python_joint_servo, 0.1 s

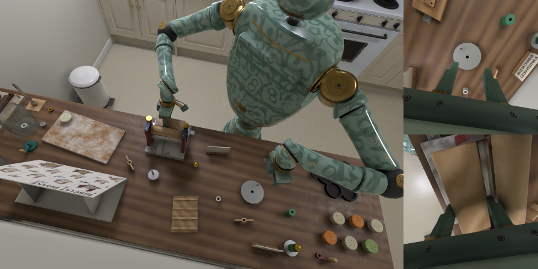R joints 51 48 -74 109 80 -87 -44, 418 -200 97, 18 12 -98, 76 62 21, 55. L joints 55 73 -65 138 116 -119 -114, 279 309 216, -6 9 -99, 60 80 4, 44. Torso joints 468. Base. Camera 709 300 1014, -36 -33 -87, -76 64 8
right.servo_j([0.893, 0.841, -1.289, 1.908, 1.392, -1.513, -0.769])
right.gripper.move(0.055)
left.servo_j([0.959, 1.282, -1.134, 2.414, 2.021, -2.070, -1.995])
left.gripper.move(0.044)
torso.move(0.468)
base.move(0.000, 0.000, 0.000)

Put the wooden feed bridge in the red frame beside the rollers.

right.servo_j([0.890, 0.840, -1.290, 1.904, 1.387, -1.507, -0.773])
right.gripper.move(0.045)
